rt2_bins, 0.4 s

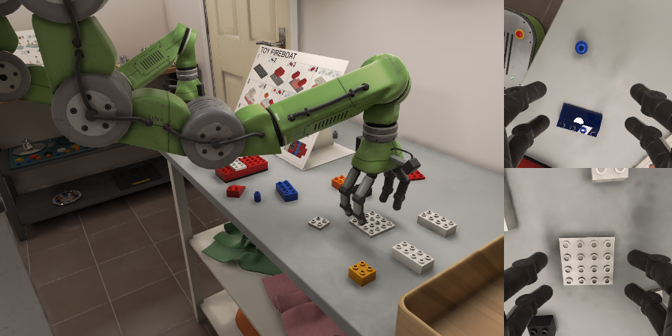R 485 -423 45, 0 0 -100, -96 28 0, 74, tips 18 -45 147, 18 45 146, -18 45 146, -18 -45 146. L 500 182 75, 0 0 -100, 95 31 0, 78, tips 19 47 146, 18 -47 147, -18 -47 146, -18 47 147. Base. Camera -128 -745 469, 61 66 -44, 71 -70 -7

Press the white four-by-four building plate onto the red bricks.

0 128 128 107 128 128 128 105 128 128 128 128 128 128 128 128 128 128 128 128 128 128 128 128 128 128 98 128 128 128 128 128 128 128 128 128 128 128 128 128 128 128
